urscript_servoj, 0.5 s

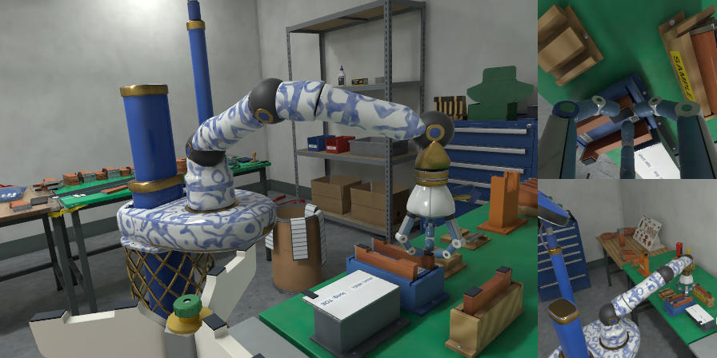R joints 24 64 46 59 137 -72 -82, 666 -44 91, -1 0 -100, 14 -99 0, 23, tips 0 -20 132, 17 9 132, -17 10 132. Torso joints 515. Base. Camera 787 -804 431, -53 82 -22, 85 53 -8
servoj([0.4272, 1.1251, 0.8068, 1.0262, 2.3854, -1.2634, -1.4295])
rq_move(213)
set_thumb([0.000, -0.020, 0.132])
set_index([0.017, 0.009, 0.132])
set_middle([-0.017, 0.010, 0.132])
set_torso([0.515])
set_base([0.000, 0.000, 0.0000])

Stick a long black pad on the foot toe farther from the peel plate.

servoj([0.4336, 1.1098, 0.8119, 1.0431, 2.3886, -1.2655, -1.4236])
rq_move(231)
set_thumb([0.000, -0.015, 0.132])
set_index([0.013, 0.008, 0.132])
set_middle([-0.013, 0.007, 0.132])
set_base([0.000, 0.000, 0.0001])
